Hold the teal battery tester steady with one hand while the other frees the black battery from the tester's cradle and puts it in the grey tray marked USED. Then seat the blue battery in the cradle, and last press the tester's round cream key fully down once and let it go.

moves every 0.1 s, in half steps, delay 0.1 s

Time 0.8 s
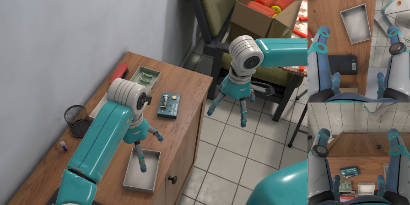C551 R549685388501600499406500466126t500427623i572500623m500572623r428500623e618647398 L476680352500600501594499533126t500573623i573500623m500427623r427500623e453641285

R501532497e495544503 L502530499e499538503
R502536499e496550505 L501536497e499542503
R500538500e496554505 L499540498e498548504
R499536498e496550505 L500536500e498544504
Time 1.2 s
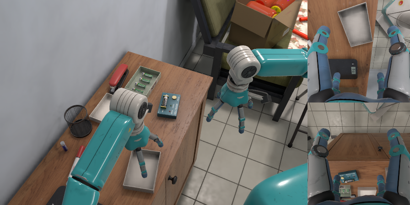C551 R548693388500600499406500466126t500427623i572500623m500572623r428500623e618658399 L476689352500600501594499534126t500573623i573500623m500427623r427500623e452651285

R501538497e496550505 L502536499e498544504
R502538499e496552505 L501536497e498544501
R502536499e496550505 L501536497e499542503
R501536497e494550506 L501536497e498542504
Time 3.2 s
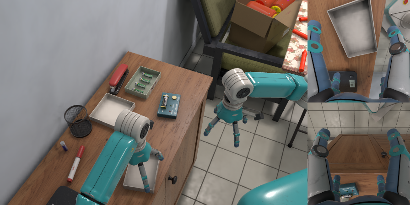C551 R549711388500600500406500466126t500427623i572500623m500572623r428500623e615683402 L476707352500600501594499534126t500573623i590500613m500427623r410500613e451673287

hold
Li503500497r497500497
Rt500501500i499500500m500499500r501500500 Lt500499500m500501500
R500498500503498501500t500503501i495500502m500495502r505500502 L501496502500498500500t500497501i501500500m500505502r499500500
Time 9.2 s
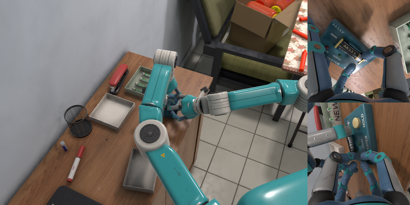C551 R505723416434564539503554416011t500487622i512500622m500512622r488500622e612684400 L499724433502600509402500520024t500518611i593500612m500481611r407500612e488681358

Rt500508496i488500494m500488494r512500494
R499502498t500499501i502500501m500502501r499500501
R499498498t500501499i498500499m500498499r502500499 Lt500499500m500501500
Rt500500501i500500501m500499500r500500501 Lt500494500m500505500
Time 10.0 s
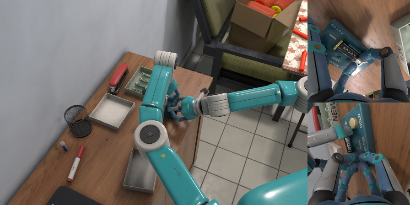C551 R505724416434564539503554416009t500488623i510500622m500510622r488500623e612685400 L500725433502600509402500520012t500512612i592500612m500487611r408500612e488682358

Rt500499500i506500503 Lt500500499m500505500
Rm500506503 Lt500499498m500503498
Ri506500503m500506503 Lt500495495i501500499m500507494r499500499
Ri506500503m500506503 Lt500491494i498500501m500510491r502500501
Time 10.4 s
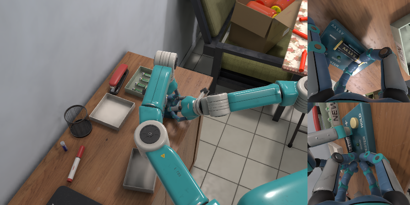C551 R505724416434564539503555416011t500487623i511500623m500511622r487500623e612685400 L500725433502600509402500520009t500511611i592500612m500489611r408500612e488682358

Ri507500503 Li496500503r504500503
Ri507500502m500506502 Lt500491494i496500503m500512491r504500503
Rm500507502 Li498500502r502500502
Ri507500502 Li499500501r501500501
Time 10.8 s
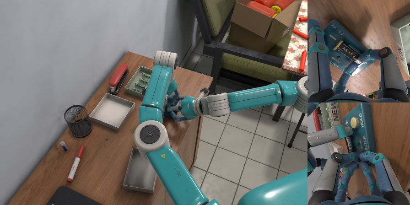C551 R505724416434564539503555416012t500487623i512500623m500512623r487500623e612685400 L499725433502600509402500520009t500511611i585500617m500489611r415500617e488682358

Rm500507503
hold
Ri507500503 L502494499
Rm500507503 L502486499
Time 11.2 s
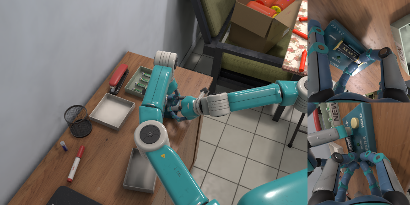C551 R505724416434564539503555416012t500487623i513500623m500512623r487500623e612684400 L500725433502600509402500520009t500511611i585500617m500489611r415500617e488682358

L502480499
L499478498
L499474498
L500466500
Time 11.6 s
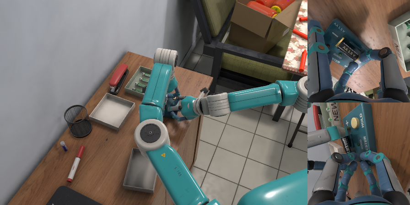C551 R505724416434564539503555416013t500487623i513500623m500513623r487500623e612684400 L500721433502600509402500520009t500511612i585500617m500489611r415500617e488679358

L500464500
Ri507500503m500507503 L499468498
L502476499
hold
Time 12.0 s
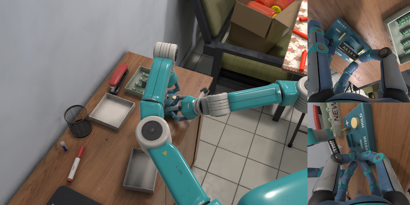C551 R505724416434564539503555416013t500487623i513500623m500513623r487500623e612684400 L500715433502600509402500520009t500511612i585500617m500489611r415500617e489676358

Ri507500502m500507502
L499498498
hold
hold
L487488498
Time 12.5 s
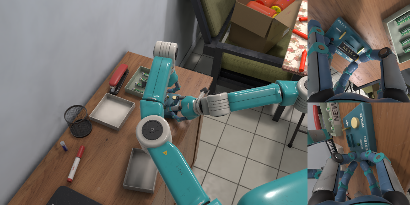C551 R505724416434564539503555416013t500487623i513500623m500513623r487500623e612684400 L500715433502600509402500520009t500511612i585500617m500489611r415500617e489676358

L472480493500502500500
L454470479498512501500
L445466461498524501500
L448474431498548501500
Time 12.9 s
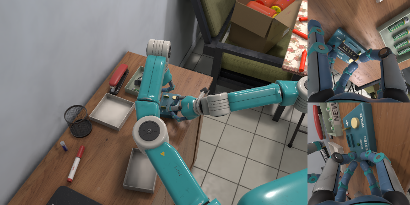C551 R505724416434564539503555416013t500487623i513500623m500513623r487500623e612684400 L491710429502600508404500528009t500511612i585500617m500489611r415500617e484673355

L457488404497572502500
L468498391495584503500
L474500389495586503500
Ri506500503m500507503 L474502389495586503500
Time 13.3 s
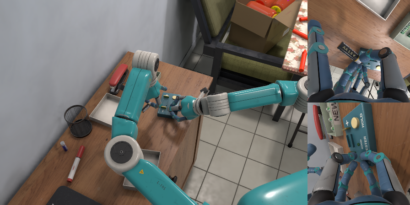C551 R505724416434564539503555416013t500487623i513500623m500513623r487500623e612684400 L483709408502600505435498576009t500511612i585500617m500489611r415500617e466675337

L476502388495584503500
L480506388495578503500
L486510386495570503500
L496518387497552502500
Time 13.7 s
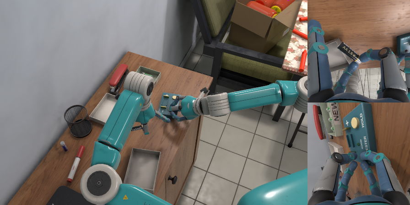C551 R505723416434564539503555416013t500487623i513500623m500513623r487500623e612684400 L479710383500600501487499599009t500511612i585500617m500489611r415500617e455675316

L508524392497532499500
L516528403497516499500
Ri506500502 L517530421
L513538449
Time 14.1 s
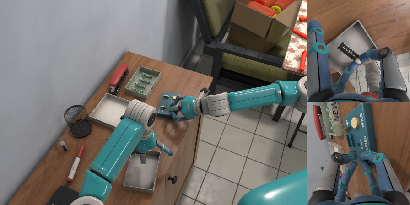C551 R505723416434564539503555416013t500487623i513500624m500513623r487500623e612684400 L481717363500600500503500600009t500511612i585500617m500489611r415500617e451673298

L507546472
Rm500506502 L503544489
L501534497
L500524500
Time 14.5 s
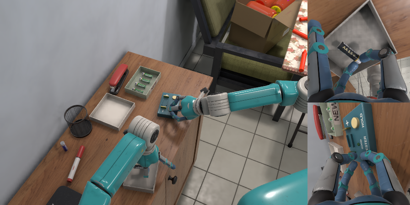C551 R505723416434564539503555416013t500487623i513500623m500513623r487500623e612684400 L482726360500600500503500600009t500511612i585500617m500489611r415500617e450675294

L500516500t500493495m500509493
L500510500t500498498m500503498
Lt500501500m500499500
Ri505500502 Lt500502500m500498500
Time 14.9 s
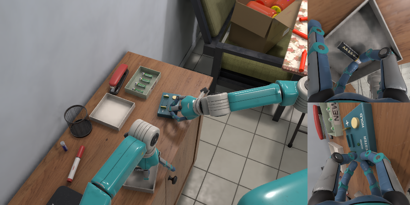C551 R505723416434564539503555416014t500487623i513500623m500513623r487500623e612684400 L482729360500600500503500600009t500511611i585500617m500489611r415500617e450676294

Lt500504500m500496500
Lt500508500i504500497m500493500r496500497
Lt500506500i507500494r493500494
hold
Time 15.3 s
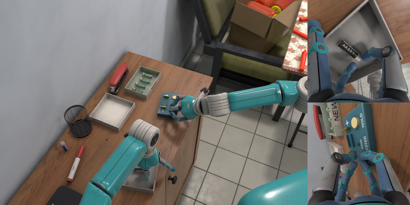C551 R505723416434564539503555416014t500487623i513500623m500513623r487500623e612684400 L482729360500600500503500600021t500518611i587500616m500483611r413500616e450676294

Li505500496r495500496
Li505500496r495500496
Rm500505502
Ri505500501
hold
Li503500497r497500497
hold
Ri504500502 Li504500497r496500497
hold
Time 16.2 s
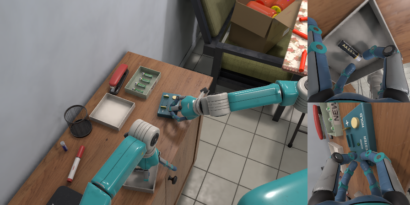C551 R505724416434564539503555416013t500487623i514500623m500513623r487500623e612684400 L482729360500600500503500600024t500519611i590500614m500482611r410500614e450676294

hold
Li503500497r497500497
Li503500497r497500497
Li503500497r497500497
hold
Li503500497r497500497
R502498499i503500502 L500492500i503500497r497500497
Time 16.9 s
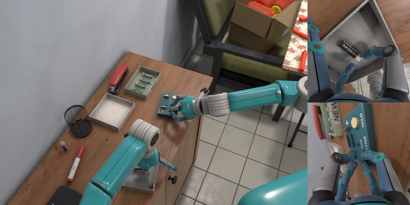C551 R505723416434564539503555416013t500487623i514500623m500513623r487500623e612684400 L482729360500600500503500600024t500519611i593500612m500482611r407500612e450676294

R502482499 L500482500
R504462500e503470501 L500466500
R510442501500502500500i499500500m500499500e509462504 L501450497
R529442508500506500500t500497500i500500499m500499499r497500501e525464513 L501440497i505500495r495500495
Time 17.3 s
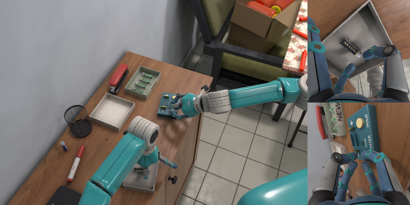C551 R506717416434564540502554416018t500487623i516500625m500518625r487500623e613679401 L482722360500600500503500600024t500519611i592500612m500482611r408500612e451674294

R553460517500508500500m500499498 L500438500
R575472527500512500500t500495500i504500499m500502499r494500501 L501442502
R594478531500516500500m500503499r495500500 L502456499i503500497r497500497
R604476535500518500500t500494500i506500500m500506500r494500500 L501474497i503500497r497500497
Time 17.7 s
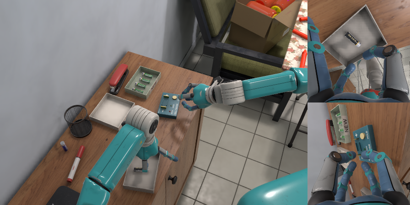C551 R521710422438564545495555416022t500482623i518500623m500517623r483500624e626675407 L482711360500600500503500600024t500519611i593500611m500482611r407500611e451671295

R606476536500518500500t500496500i504500500
R608476534500518500500t500494500i506500500m500506500r494500500
R608478534499518498500
R606478536499518498500i504500500m500504500r496500500
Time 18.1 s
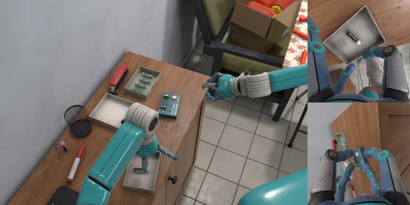C551 R544706430445564553484554418034t500476623i523500623m500523623r477500623e645672413 L482710360500600500503500600024t500519611i593500612m500482611r407500612e451670295

R606476536500518500500t500498500
R601478534500518500500
R592480531500516500500
R573482523500514500500e559482492
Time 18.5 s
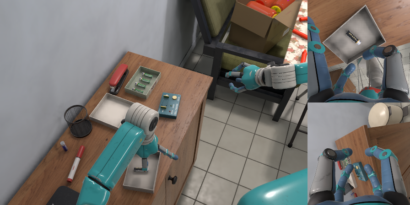C551 R566702437452564560473554420038t500474623i525500624m500526623r475500624e664669413 L482710360500600500503500600024t500519611i593500612m500482611r407500612e451670295

R552486515500510500500
R528492507
R511498503499502498500
hold
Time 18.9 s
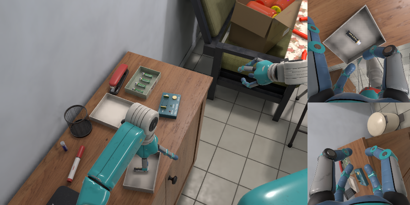C551 R573700440455564562470554422038t500474623i526500624m500526623r475500624e670667412 L482710360500600500503500600024t500519611i593500612m500482611r407500612e451670295

hold
hold
Lt500502502i502500498m500498502r498500498
Lt500513509i497500502m500486510r503500502
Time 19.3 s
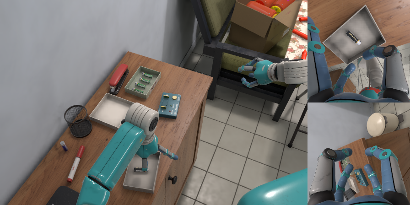C551 R573700440455564562470554422038t500474623i526500624m500526623r475500624e670667412 L482710360500600500503500600025t500519612i593500612m500481611r407500612e451670295

Lt500530514i489500508m500467515r511500508
Lt500545510i483500509m500453510r517500509
Lt500538503i485500507m500458502r515500507
Lt500526497i490500504r510500504
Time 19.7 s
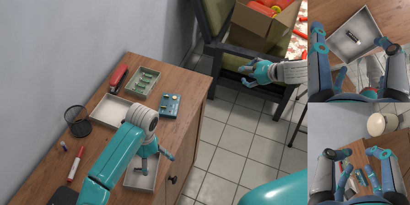C551 R573700440455564562470554422038t500474623i526500624m500526623r475500624e669667412 L482710360500600500503500600109t500561626i576500622m500439626r424500622e451670295

hold
Lt500505499m500496499
hold
L497496499t500498500i497500500m500502500r503500500
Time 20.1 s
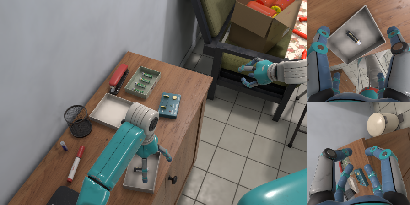C551 R573700440455564562470554422038t500474623i526500624m500526623r475500624e669667412 L482710360500600500503500600126t500573623i573500623m500427623r427500623e451670295

L494496501501500502500t500497500m500503500
L488496503503498505500t500495500i495500500m500505500r505500500
L480496503506498506500t500496501i494500502m500506502r506500502
L473494505507496507500t500498500i497500500m500503500r503500500
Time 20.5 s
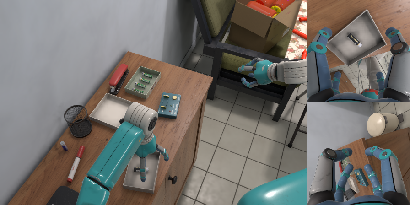C551 R573700440455564562470554422038t500474623i526500624m500526623r475500624e669667412 L479710361497600502502498600122t500568623i567500624m500432623r433500624e451670294

L465494508509494511500t500497500i497500500m500504500r503500500
L459494509510494513500t500497499i498500499r502500499
L450494510511494514500t500497499i497500499m500503499r503500499
L446492512512494516500t500497500i496500500m500504500r504500500
